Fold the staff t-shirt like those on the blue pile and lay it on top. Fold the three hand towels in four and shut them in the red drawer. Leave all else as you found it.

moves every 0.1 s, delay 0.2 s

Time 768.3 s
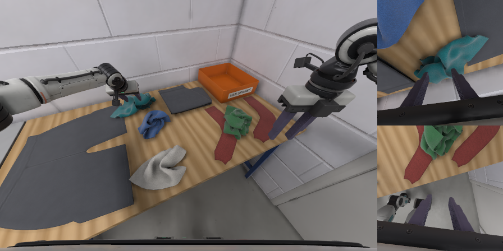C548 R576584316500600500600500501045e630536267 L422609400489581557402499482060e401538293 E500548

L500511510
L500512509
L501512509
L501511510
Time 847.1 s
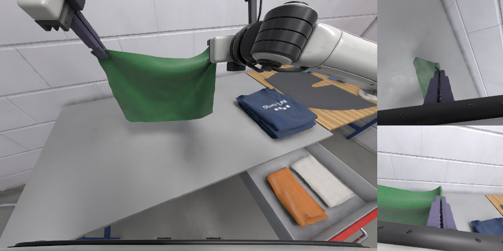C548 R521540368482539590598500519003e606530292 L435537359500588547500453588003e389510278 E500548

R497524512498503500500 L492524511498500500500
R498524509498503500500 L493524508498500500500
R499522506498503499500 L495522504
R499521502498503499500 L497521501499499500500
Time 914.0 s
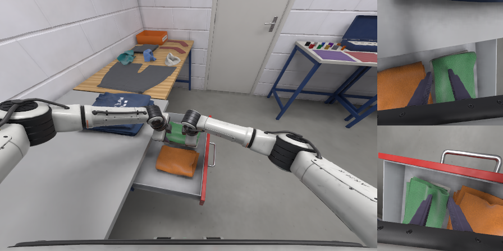C548 R506644354503595531490531406042e570573296 L471644359505595531516468594043e412548298 E500548

R506470494496489500500 L496468493497500501500
R508470494496487500500 L496466493
R510472494496487499497 L497466493498500500503e491480497
R510480494497487500500 L496469493498499500500e493480498
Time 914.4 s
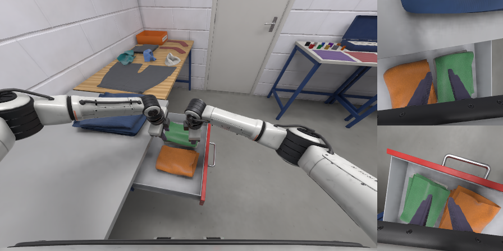C548 R507633351499597526502526403042e574569297 L470633356504596527516473595043e409543297 E500548

R511489494497487501500 L495472492498499501500
R511496495498487502500 L493475490498498501500
R511499495500486503497 L491475488498497500500
R512502494500486504500 L487477486498497500500
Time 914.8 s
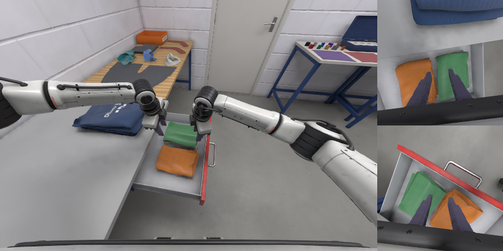C548 R512625348494598521521521405041e581565298 L468619353504597524515475596046e405535296 E500548

R513502494500486505500 L485478485498497500500
R514503494500486505500 L483478484498496500500
R515504494500486504500 L482479482498496500500
R515504494500487504500 L480480481498497500500
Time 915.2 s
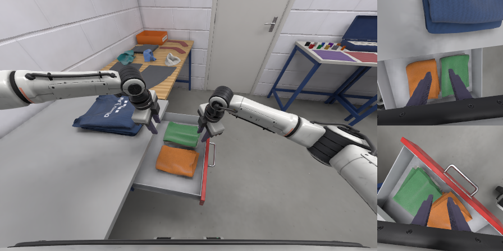C548 R517625346485597519540523411038e591565294 L463609347503597522511477597046e399530292 E500548

R515504493500487505497 L478482481498497501500
R515505494500486505500 L478483481498496501500
R515505494501486504496 L478484481498496500500e482491481
R515505494501486504500 L477486480498497500500
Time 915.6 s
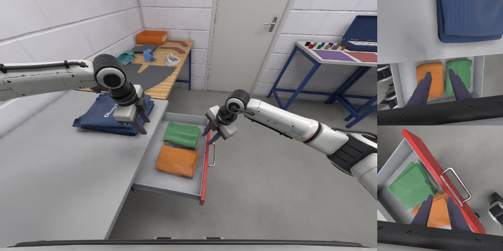C548 R524626343474596515556527422038e601566288 L454600339502598520506480598046e390526285 E500548

R515505494500486505500 L477487480498497500500
R515506495501487505500 L478489480498496501500
R514506496504488506500 L478491481498495501500
R513506497506490507500 L478491481497495500500
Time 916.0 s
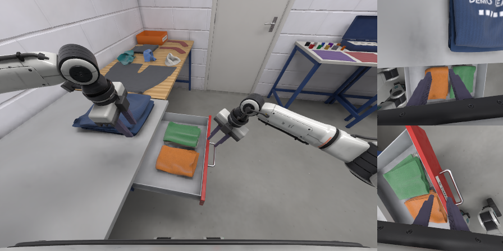C548 R531629340464593508571533437034e610567281 L443592329501598518500482598046e380524273 E500548

R512508497507490507500 L478491480497494500500
R512509497508490508500 L478492481498494500500
R512510498508491508500 L477493480498494500500
R513511498507491508500 L476493479497494500500
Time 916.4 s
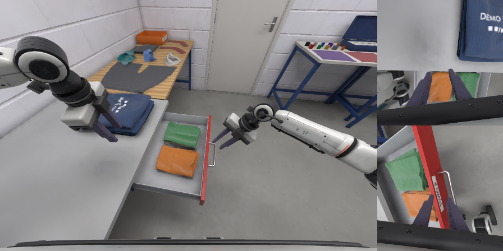C548 R537632339453588510576546453034e617568273 L433588320499599515491485598046e373525263 E500548

R513511498507490508497 L475494480497494500500
R512512498508490508500 L475495480497494500500
R511512498508491508500 L476496480498494500500
R511511498507492507500 L478497482498495500500
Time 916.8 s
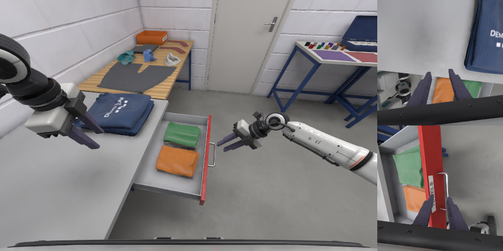C548 R542636338443581511575558468034e620570267 L424586312499599512483488598046e369527254 E500548

R510509499506493505500 L481498484498495500500
R507508499505495504500 L485499488498496501500
R504506499503496503500 L490499492
R502503500502498502500 L495500496499499500500
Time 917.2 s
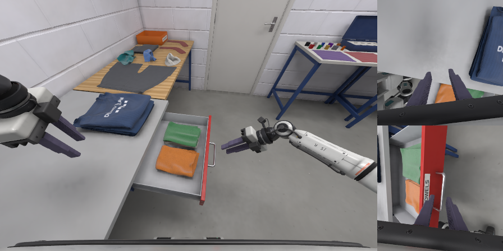C548 R547641337433573512571568484031e621573263 L415584304498600510475490596046e366530243 E500548

hold
hold
L500500500
hold
